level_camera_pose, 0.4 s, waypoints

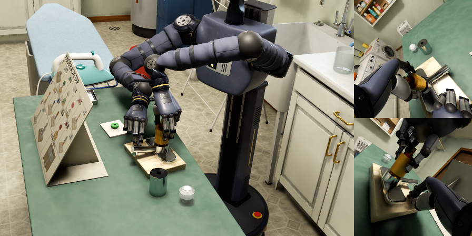R -79 884 1351, -5 85 -52, -7 -52 -85, 0, tips 16 48 121, 24 51 126, 6 51 125, -10 41 63, -21 40 57. L 3 814 1316, 0 100 0, -48 0 88, 51, tips 14 -13 125, 24 -79 125, 6 -78 125, -10 -42 58, -22 -41 53. Camera 919, 3 50 87, 100 -6 0
R480721588495585448493448415000t500500500i500500500m500500500r500500500l500500500 L501704579500600500452500588051t500500500i500500500m500500500r500500500l500500500

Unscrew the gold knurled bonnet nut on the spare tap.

R480725588495587450492450414000t501499500i498494498m499493498r500500499 L500704579500600500538500592050t501498500i500499500r500502506l501501504
